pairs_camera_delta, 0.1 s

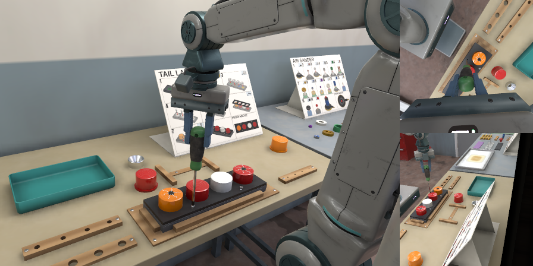R -4 14 663, -5 91 41, -96 -16 23, 31. Base. Camera 1351, 6 -92 -40

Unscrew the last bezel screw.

position x=-1 y=+3 z=+3 rotation rx=+0.8 ry=-16.3 rz=-7.5 grip=-31
